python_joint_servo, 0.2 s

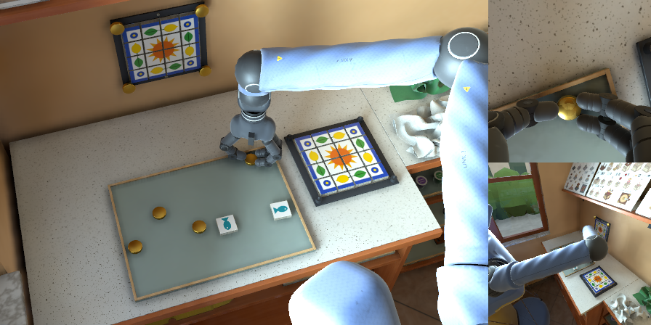R joints 111 25 -118 96 -69 16 -86, 807 -107 15, 0 0 -100, -41 -91 0, 22, tips 0 -25 159, 15 18 160, -15 20 161. Torso joints 552. Base. Camera -117 233 1358, 55 -19 -81, -31 -95 1
arm.servo_j([1.933, 0.438, -2.057, 1.683, -1.206, 0.283, -1.497])
arm.gripper.move(0.022)
arm.move_thumb(0.000, -0.025, 0.159)
arm.move_index(0.015, 0.018, 0.160)
arm.move_middle(-0.015, 0.020, 0.161)
torso.move(0.552)
base.move(0.000, 0.000, 0.000)

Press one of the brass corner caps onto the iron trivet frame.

arm.servo_j([1.947, 0.443, -2.051, 1.684, -1.219, 0.296, -1.494])
arm.gripper.move(0.007)
arm.move_thumb(0.000, -0.019, 0.156)
arm.move_index(0.015, 0.014, 0.158)
arm.move_middle(-0.015, 0.014, 0.157)
